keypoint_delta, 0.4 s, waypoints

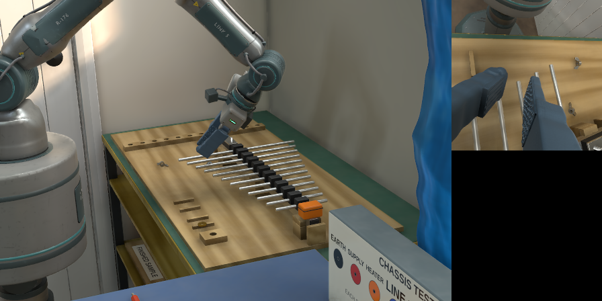R -77 578 1692, -61 76 23, 11 -22 97, 24. Base. Camera 707, -2 33 94, 100 5 0

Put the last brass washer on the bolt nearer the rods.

R464509402538494596590493571 B500500500
